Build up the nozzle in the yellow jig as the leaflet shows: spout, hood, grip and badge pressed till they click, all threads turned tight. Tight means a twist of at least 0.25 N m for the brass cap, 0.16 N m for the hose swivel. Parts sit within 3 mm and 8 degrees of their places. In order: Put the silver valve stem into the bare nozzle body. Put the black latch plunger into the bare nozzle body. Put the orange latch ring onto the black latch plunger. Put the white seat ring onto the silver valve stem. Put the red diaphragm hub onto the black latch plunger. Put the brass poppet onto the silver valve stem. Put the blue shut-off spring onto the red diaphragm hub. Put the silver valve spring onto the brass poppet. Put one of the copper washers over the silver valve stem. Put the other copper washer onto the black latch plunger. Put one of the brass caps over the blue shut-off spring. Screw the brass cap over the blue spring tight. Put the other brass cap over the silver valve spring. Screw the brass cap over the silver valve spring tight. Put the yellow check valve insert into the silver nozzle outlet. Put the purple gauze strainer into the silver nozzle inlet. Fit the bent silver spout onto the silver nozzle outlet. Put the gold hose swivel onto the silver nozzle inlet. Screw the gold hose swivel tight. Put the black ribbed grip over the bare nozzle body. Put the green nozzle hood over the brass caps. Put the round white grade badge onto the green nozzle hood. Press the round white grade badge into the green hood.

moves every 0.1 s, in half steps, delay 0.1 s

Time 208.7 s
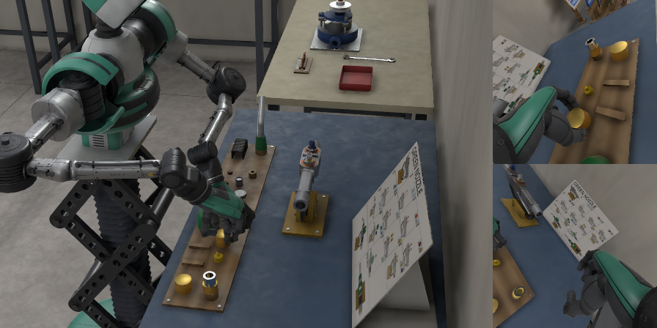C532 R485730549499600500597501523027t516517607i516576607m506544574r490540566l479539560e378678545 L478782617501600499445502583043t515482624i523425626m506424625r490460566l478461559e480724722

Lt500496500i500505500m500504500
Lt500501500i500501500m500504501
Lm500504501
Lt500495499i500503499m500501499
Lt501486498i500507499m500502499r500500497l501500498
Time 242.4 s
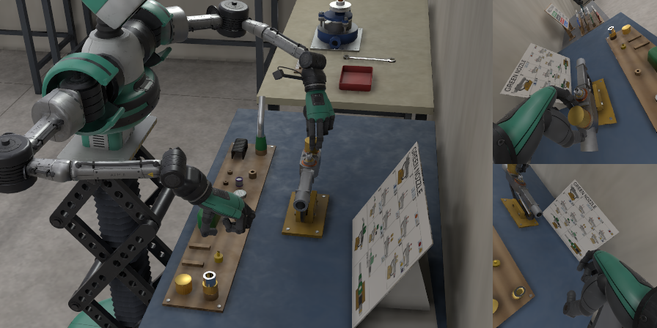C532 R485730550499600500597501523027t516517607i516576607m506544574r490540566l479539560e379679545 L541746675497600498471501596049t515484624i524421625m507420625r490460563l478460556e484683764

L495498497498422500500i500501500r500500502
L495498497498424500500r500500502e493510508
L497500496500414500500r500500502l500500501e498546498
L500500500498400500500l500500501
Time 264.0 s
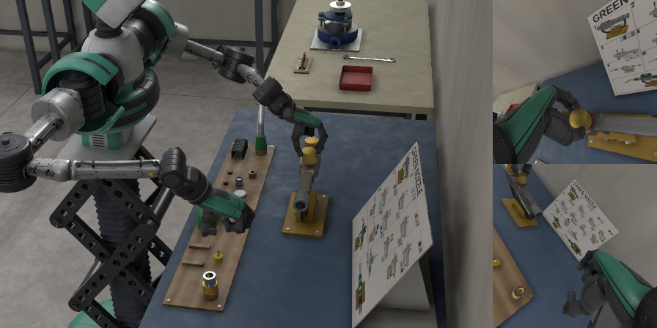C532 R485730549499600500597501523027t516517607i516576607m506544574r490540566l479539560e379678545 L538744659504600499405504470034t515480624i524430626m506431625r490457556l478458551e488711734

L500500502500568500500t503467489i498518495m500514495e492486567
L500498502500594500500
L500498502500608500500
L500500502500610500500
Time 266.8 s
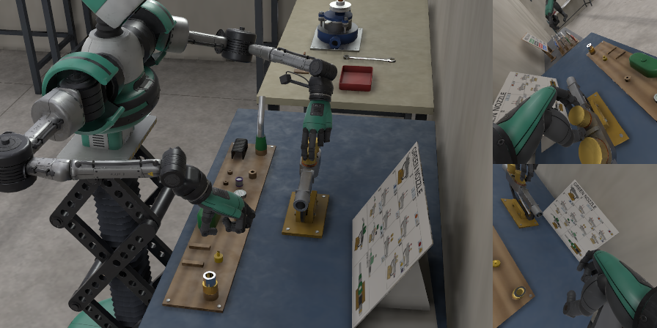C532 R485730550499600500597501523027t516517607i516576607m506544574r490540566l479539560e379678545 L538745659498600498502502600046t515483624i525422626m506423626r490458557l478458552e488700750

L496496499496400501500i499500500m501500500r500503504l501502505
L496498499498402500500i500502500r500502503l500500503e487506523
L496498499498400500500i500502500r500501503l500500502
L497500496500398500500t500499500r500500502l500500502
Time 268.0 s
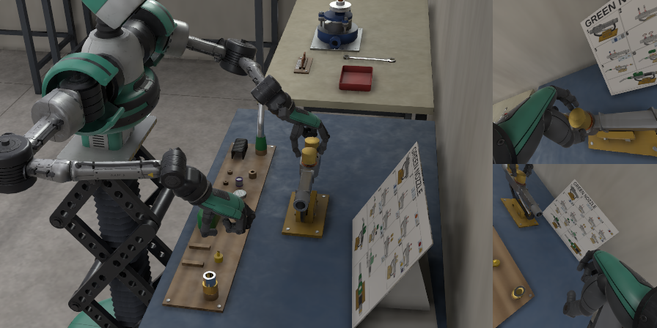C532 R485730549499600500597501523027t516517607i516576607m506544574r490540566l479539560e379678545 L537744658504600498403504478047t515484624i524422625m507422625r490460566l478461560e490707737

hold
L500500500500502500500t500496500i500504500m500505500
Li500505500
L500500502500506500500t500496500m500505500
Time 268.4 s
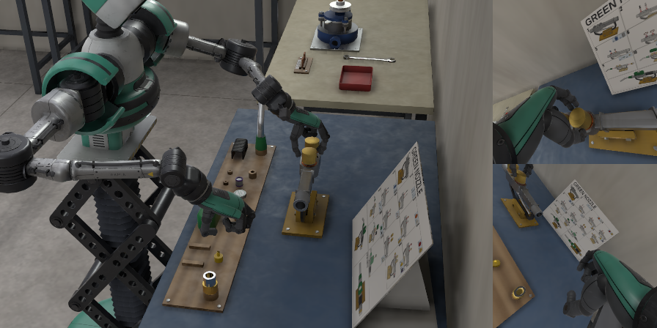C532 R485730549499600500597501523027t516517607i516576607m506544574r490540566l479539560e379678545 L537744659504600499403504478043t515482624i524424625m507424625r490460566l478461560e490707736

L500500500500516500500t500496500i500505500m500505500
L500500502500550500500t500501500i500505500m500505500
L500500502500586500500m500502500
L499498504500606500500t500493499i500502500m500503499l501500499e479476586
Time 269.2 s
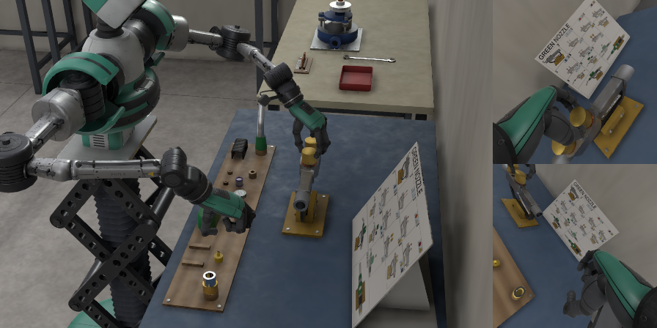C532 R485730550499600500597501523027t516517607i516576607m506544574r490540566l479539560e379678545 L538745659501600498428502570033t516477624i524427626m506430625r490460564l479461558e486700756

L500498500498596500500r500500497
L500498500498600500500l500500498
L500498502498604500500r500500497l500500498
L498500502500608500500
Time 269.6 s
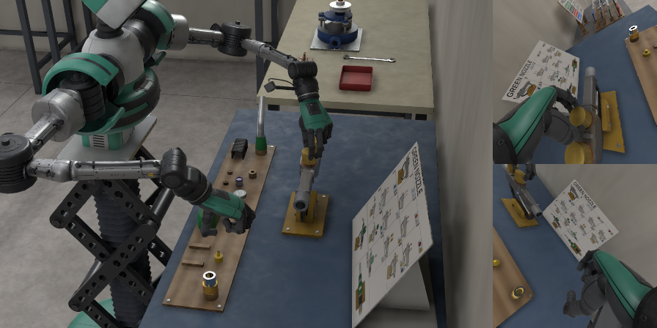C532 R485730549499600500597501523027t516517607i516576607m506544574r490540566l479539560e379678545 L538745659499600497480502598032t515476624i524428625m505430625r490460561l479461555e488699752

L498500500500612500500r500499497l500499498
L498500500500612500500
L498502500500610502500e524454360
L498500502500592502500r499499499l500499499
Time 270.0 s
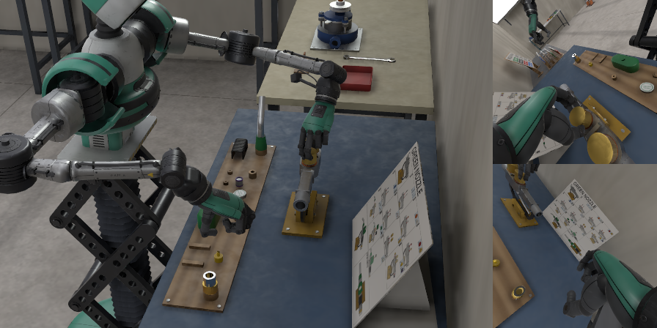C532 R485730549499600500597501523027t516517607i516576607m506544574r490540566l479539560e379678545 L538744658497600498554503584032t515476624i524427626m505430625r491459558l479460553e494698732

L499500504502552500500
hold
Lr500499499l500499499
L499500506
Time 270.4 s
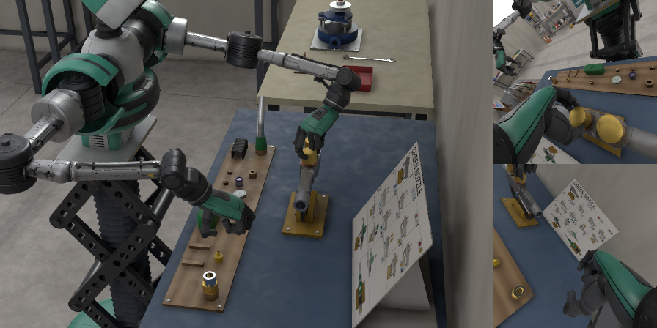C532 R485730549499600500597501523027t516517607i516576607m506544574r490540566l479539560e379678545 L538744658496600500584503554032t514476624i524428625m505430625r490459557l478459552e495692714

Lt502482496i499512498m500510497
L501500504500496500500t501497500i500502500m500502500r500500501l500501500
L501500504500480500500t501501500i500499500m500499500r500501501l500501501
L501500504500444500500t501501500i500498500m500499500
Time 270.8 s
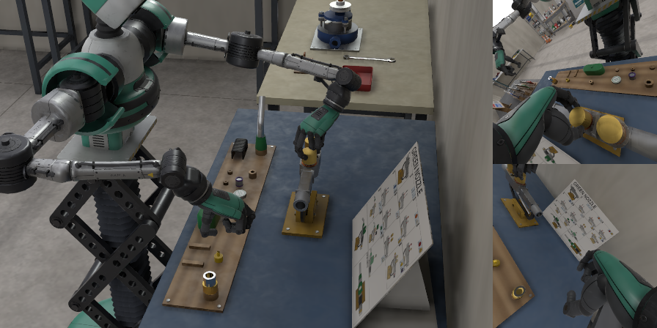C532 R485730549499600500597501523027t516517607i516576607m506544574r490540566l479539560e379678545 L538744658496600500584503555034t514477624i524427626m505430626r490458556l478458551e495692715

L501500506500412500500t501502500i500498500m500498500
L499498506498394500500t501502500i500498500e478528639
L499496504498390500500t500506500i499495499m500495499r500500502l501500502
L496496503496390501500t500505500i499495499m501495499r500500504l501502503
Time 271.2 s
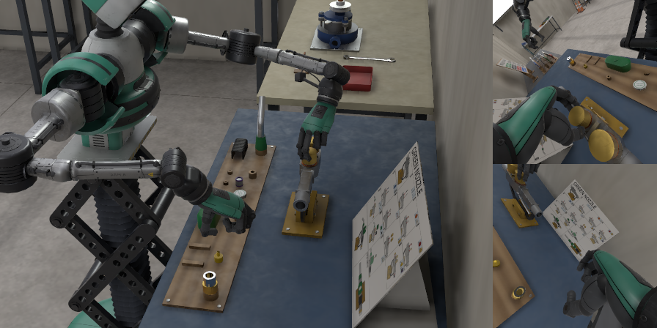C532 R485730550499600500597501523027t516517607i516576607m506544574r490540566l479539560e379678545 L538745659497600499536502593040t514480624i525423626m505425626r490459557l478459552e492698742

L496496499496392499500t501504500r500501503l501501505
L495496497496398499500t501501500i499500500m501499500r500499504
L495496497496404499500i500503500r500500504l500500504
L496498499498406500500m500501500l500500502
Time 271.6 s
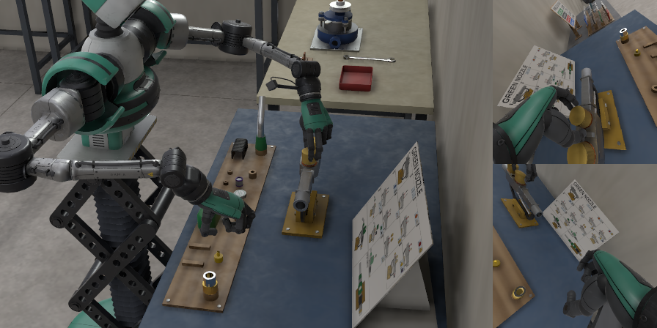C532 R485730550499600500597501523027t516517607i516576607m506544574r490540566l479539560e379678545 L538745659499600497471502596049t515484624i523419625m506421625r490459561l479461557e487697754

L496498499498404500500l500500502
L498498498498400500500r500500502
L499500496498396500500
L499500496500390500500r500501501
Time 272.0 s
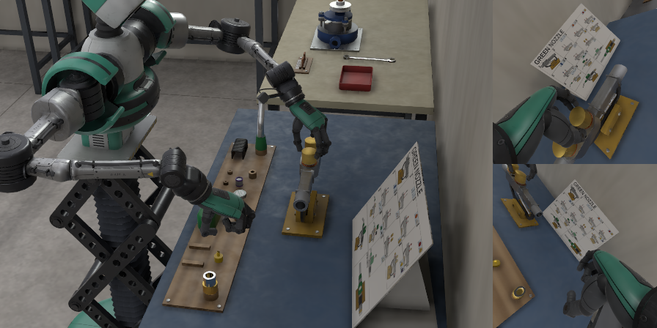C532 R485730550499600500597501523027t516517607i516576607m506544574r490540566l479539560e379678545 L537745659501600497417503556047t515484624i524422625m506422625r490459565l478461559e487698755

L499500496500388500500e527518413
L498498498500404500500
L498498500502444500500
L498500500
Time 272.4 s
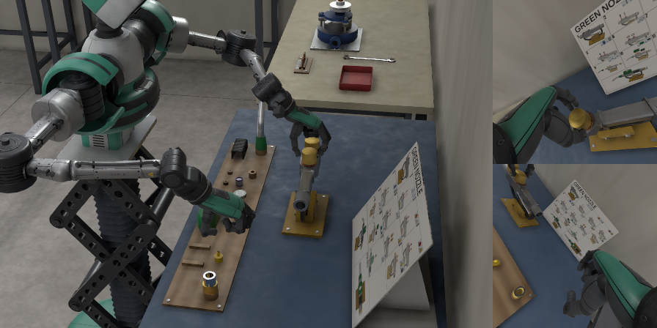C532 R485730549499600500597501523027t516517607i516576607m506544574r490540566l479539560e379678545 L537744658504600497401504485047t515484624i524422625m506422625r490460566l478460559e491702740

hold
hold
Lt500496500i500504500m500504500
L500500500500504500500t500495500m500505500
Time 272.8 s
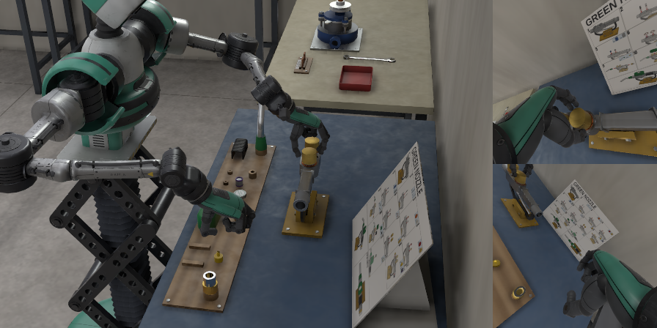C532 R485730550499600500597501523027t516517607i516576607m506544574r490540566l479539560e379678545 L537744659504600499403504477047t515484624i524422625m506422625r490460566l478460559e491702737

L500500500500508500500i500504500
L500500500500516500500t500496500i500504500m500505500
L500500502500550500500t500501500i500504500m500505500
L500500502500586500500i500504500
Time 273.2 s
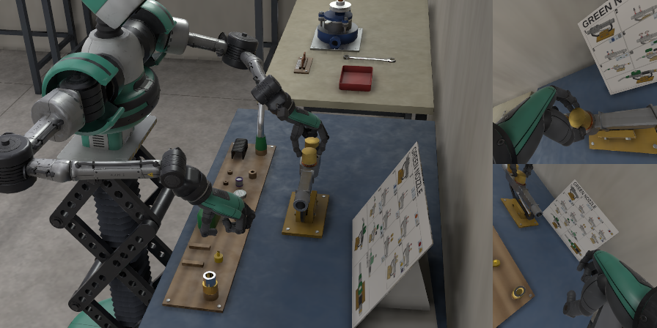C532 R485730549499600500597501523027t516517607i516576607m506544574r490540566l479539560e379678545 L537744658504600499402504483038t515480624i524427625m506427625r490460566l478460559e491702739

L501498504500606500500t500494499i500501500m500502499e479476582
L498498502500608500500t501480496i499506499m500506498r500499498l501500498
L498498500500604500500t502470492i499513497m500512496r500500497
L500498498498598500500t502471491i498516496m500514495l501500497e494474528
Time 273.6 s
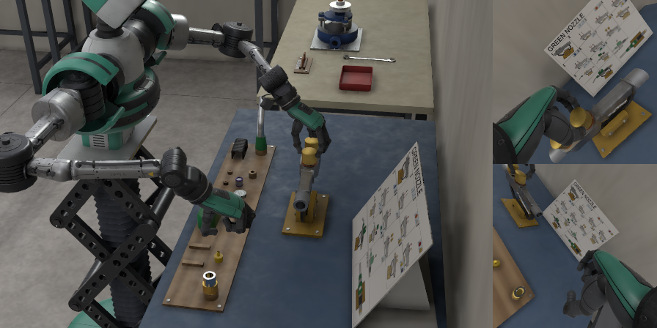C532 R485730550499600500597501523027t516517607i516576607m506544574r490540566l479539560e379678545 L538745659502600498412503548035t516478624i524427625m506430625r490460565l479460559e488698753

L502498498498594500500t502471491i498519495m500516494r500500497
L502498498498592500500r500500497l500500498
L500498500500592498500r500500497l500500498
L500498500500598498500t503471490r500500497l500500498
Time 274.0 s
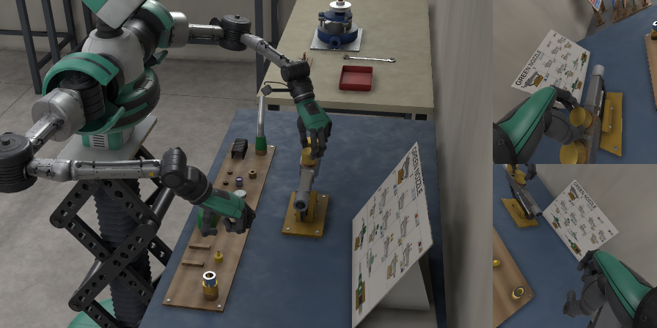C532 R485730550499600500597501523027t516517607i516576607m506544574r490540566l479539560e379678545 L538745659499600497461502592033t515477624i524428625m506430625r490460562l479460556e487695755

L500500500500604500500
L500500500500608500500r500499497l500499498
L500500500500608500500
L498502498500606500500e525470368
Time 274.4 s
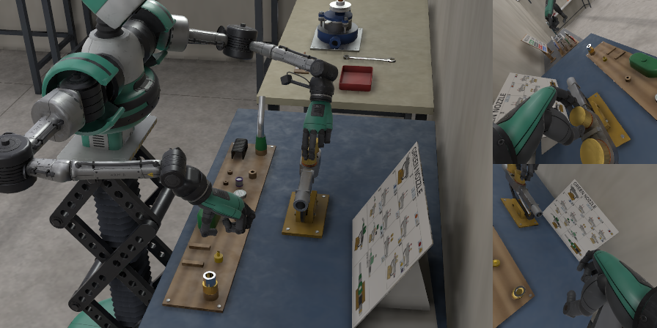C532 R485730549499600500597501523027t516517607i516576607m506544574r490540566l479539560e379678545 L538745658497600498541503591032t515476624i524428625m506430625r491460558l479460553e494697734

L498502500500598500500t503479495i498514497m499512497r499499498l500499498
L498500502502566500500t503478494m499511496
L499500504502528500500t503475492i498516496m500513495r499499499
Lt503471491i499517496m500513495r500498500
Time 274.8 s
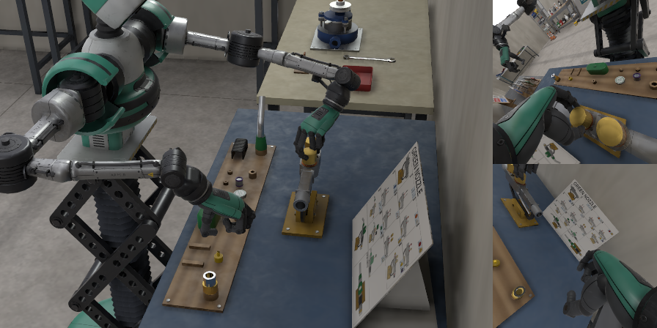C532 R485730549499600500597501523027t516517607i516576607m506544574r490540566l479539560e379678545 L538744658496600499582504557033t515477624i523428625m505431625r490459556l478459551e495692715

Lt503474492i499515496m500512496r500498500
L498500502500500500500t503471491i498517496m500513495
hold
Lt504471491
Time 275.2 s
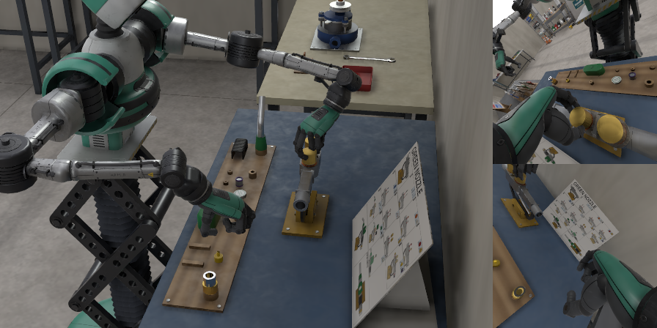C532 R485730549499600500597501523027t516517607i516576607m506544574r490540566l479539560e379678545 L538744658496600499584504554032t515477624i524429625m506431625r490457556l478459551e495691714

hold
Lt503474492i499515496m500512496
L501500504500496500500t501488497i499507498m500505498
L503500504500492500500t500501500i500499500m500499500
L503502505502466500500
L501500506500430500500t500502500i500499500m500499500
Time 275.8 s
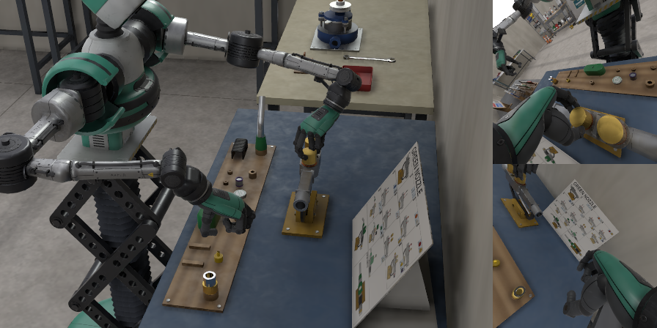C532 R485730549499600500597501523027t516517607i516576607m506544574r490540566l479539560e379678545 L538744658496600499583504555034t515478624i524428625m506430625r490457556l478459551e495691714

L502500508500404500500t500502500i500498500m500499500e487528642
L500498508498392500500t501504500i499496500m500497500e477518642
L499498504498390498500t501505500i499494500m500494500r500502503l500500503
L496496503498392498500m500494499r500501503l500501503
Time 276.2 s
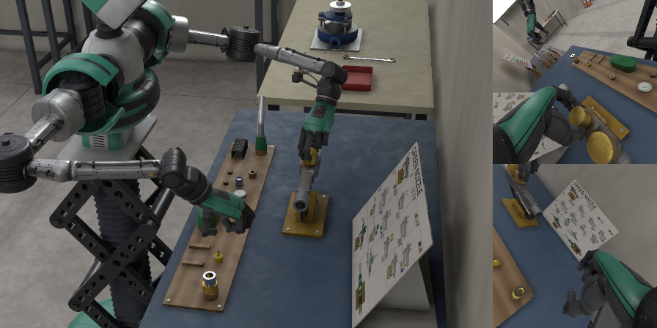C532 R485730550499600500597501523027t516517607i516576607m506544574r490540566l479539560e379679545 L538745659497600499529502596042t515482624i524423626m506426626r490457556l478459551e492696744

L496496499496398499500t500502500i500498500r500502507l501502506
L496496499496404499500i501502500m500499500r500500504l500501503
L496498499496410501500r500500504l500500503
L496498499498410500500i500502500m500502501r500500502l500500502
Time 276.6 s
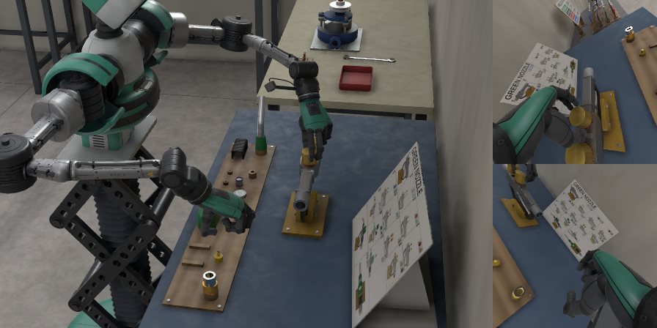C532 R485730550499600500597501523027t516517607i516576607m506544574r490540566l479539560e379679545 L538745659500600497467502594049t515485624i523420626m506421625r490459562l478460556e488694755

L498500498498408500500t500499500r500500502
L500498498498404500500r500500502
L500500498500396500500r500500502l501500501
L500498498500390500500r500501501
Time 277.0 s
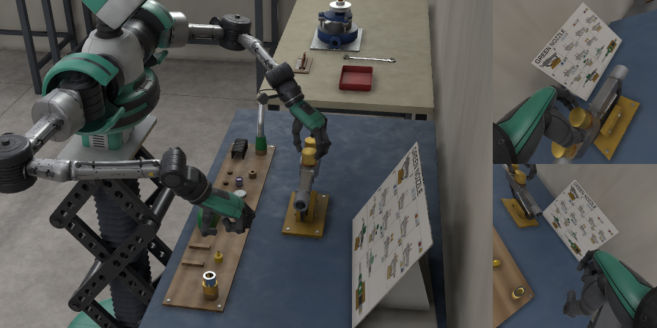C532 R485730550499600500597501523027t516517607i516576607m506544574r490540566l479539560e379679545 L537745659502600496412503547047t515484624i523422626m506423626r490459565l478460558e489696752

L497500496500388500500r500501501
L498500498500408500500l500501501
L498500498502448502500e512504448
L500500502502482502500
